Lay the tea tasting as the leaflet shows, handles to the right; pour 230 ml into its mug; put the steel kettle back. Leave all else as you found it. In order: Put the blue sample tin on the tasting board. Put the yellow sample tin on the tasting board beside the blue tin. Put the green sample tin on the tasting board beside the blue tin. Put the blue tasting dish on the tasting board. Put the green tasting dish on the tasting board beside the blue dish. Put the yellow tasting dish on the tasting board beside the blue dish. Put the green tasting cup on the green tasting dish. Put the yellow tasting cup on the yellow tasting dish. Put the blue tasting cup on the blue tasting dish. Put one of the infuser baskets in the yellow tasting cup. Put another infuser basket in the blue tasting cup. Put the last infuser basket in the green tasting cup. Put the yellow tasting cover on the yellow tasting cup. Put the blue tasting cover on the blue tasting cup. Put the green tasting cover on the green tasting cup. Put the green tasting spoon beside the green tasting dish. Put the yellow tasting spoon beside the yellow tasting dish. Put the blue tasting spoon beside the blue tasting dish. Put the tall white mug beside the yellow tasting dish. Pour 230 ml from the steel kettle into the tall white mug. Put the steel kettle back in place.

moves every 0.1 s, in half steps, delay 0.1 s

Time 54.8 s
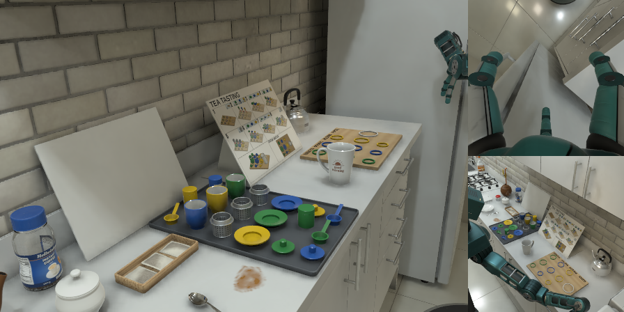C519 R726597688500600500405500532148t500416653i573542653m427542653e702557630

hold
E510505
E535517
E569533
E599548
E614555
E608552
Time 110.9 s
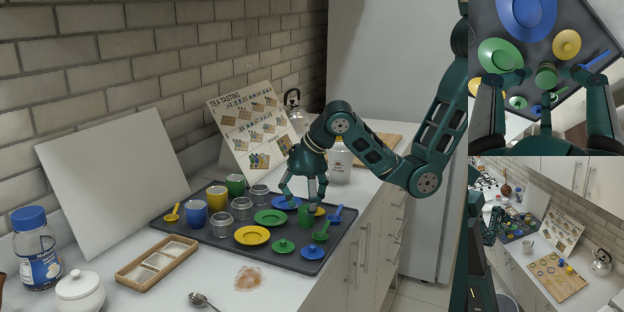C519 R536617490500600501591501459053t500465652i530517652m470518652e604600490

R498512501
hold
R500500500
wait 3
Rt500504500i496498500m503498500
hold
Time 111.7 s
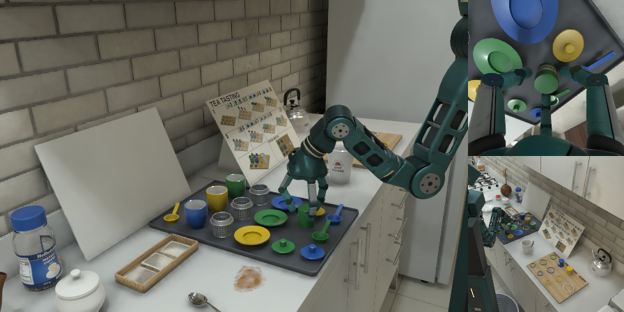C519 R536619490499600500591501459053t500465652i530517652m470517652e605600490

Rt500504500i496498500
Rt500504500i496498500m503498500
Rt500504500i496498500m503498500
Rt500504500i496498500
Rt500504500i496498500m503498500
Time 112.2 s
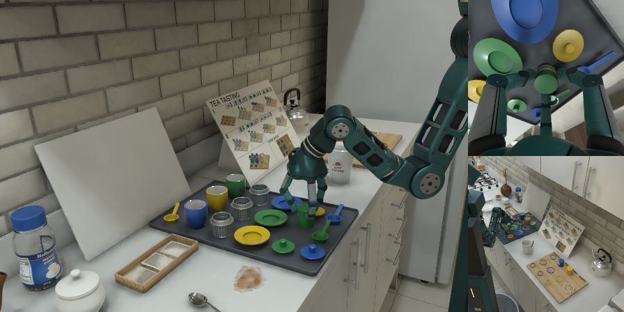C519 R536619490499600500591501459040t500472652i524514652m475515652e605600490

Rt500499500i501500500m503498500
Rt500501500i499499500m500500501
Rt500506498i492496497m506497498
Rt500510497i487492495m510494496
Rm511494495
R500490500t500509497
R500472500
R499446510500504500500
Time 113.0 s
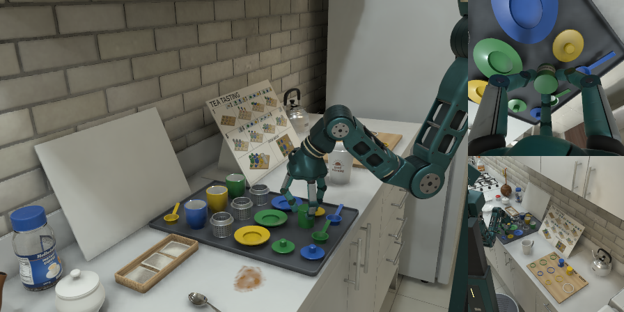C519 R536618490499600500591501459037t500473652i523513652m476514652e605600490

R500424526500508500500
R503424551500516500500
R504442582499524498500i488493495
R505466605499530498500t500511496i486492494m512493495
R504482615502532499500t500510497i488493495m510494496
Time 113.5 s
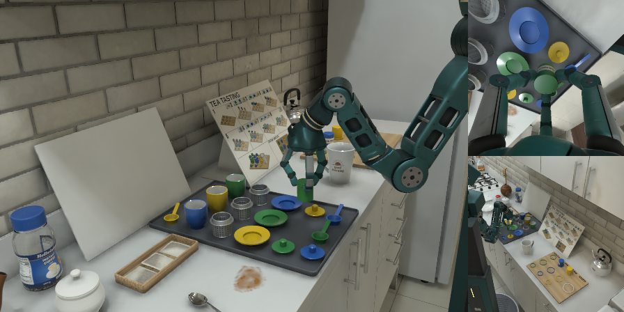C519 R537603500499600500586501449037t500473652i523513652m476514652e595596493

R507492615502534499500t500511496i486492494m512493495
R507496615502534499500t500512495i485491493m514492494
R507498615500532500500i484490492
R507496615501530502500i484490492
R508498614503530501500t500512495
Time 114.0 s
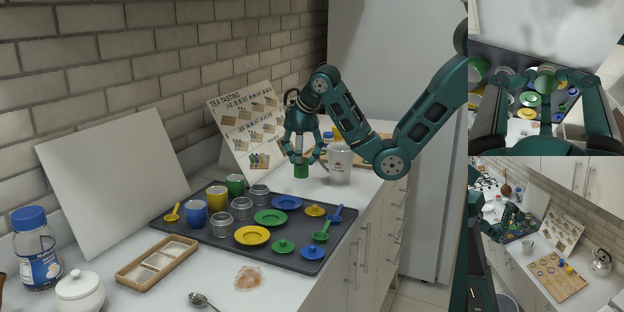C519 R539600530500600500568500427036t500474652i523513652m477514652e592593506

R511496615502530499500
R516498614502530499500
R517498613503528501500
R520500614503526501500
R525500613501526502500
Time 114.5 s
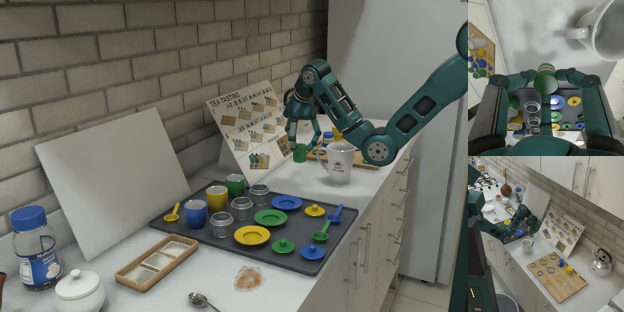C519 R542600559500600500546500411036t500474652i522513652m477514652e591589520

R529502613500526500500
R534504609502526499500
R537504607503524501500
R543506606503524501500
R550506604503524501500
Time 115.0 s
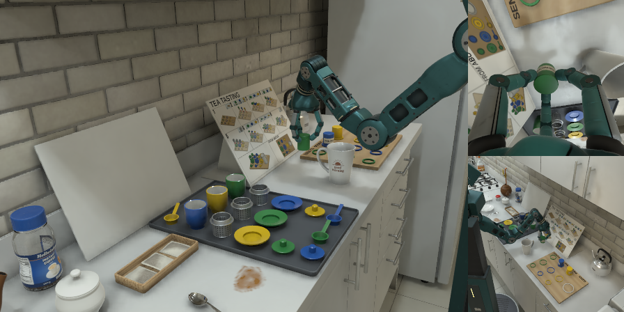C519 R550601588500600500525500403036t500474652i522513652m477514652e593583535

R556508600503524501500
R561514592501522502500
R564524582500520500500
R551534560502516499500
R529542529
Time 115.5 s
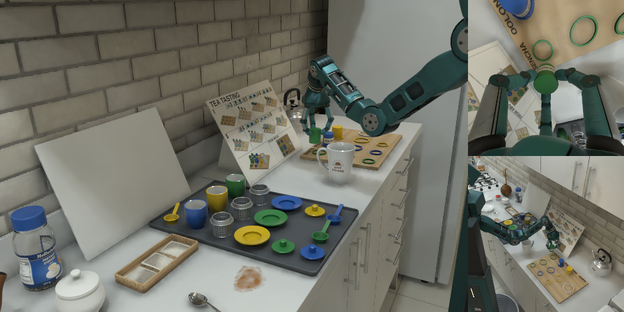C519 R565604613500600500505500400036t500474652i522513652m477514652e599578547

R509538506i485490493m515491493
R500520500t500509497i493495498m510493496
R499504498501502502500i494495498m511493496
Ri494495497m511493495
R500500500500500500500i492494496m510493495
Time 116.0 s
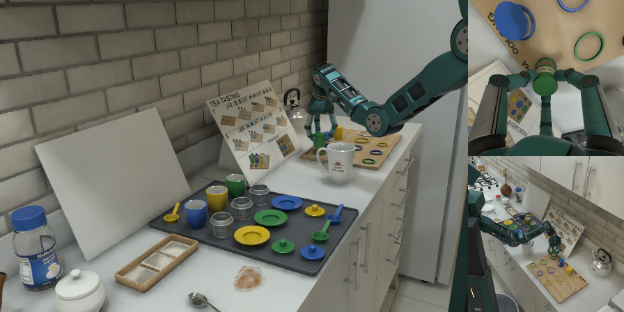C519 R569611616500600501501501400036t500474652i521512652m476514652e602579547

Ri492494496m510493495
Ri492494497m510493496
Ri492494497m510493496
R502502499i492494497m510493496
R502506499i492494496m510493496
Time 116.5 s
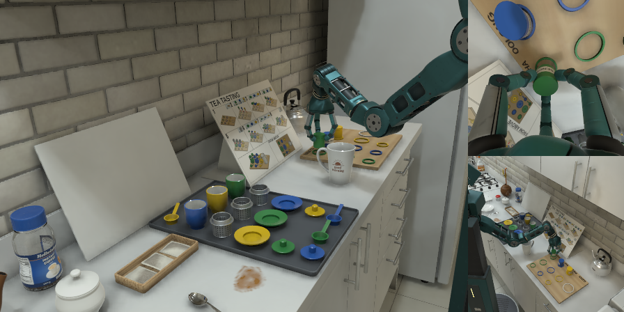C519 R569611616500600501501501400036t500474652i522512652m476514652e601579547

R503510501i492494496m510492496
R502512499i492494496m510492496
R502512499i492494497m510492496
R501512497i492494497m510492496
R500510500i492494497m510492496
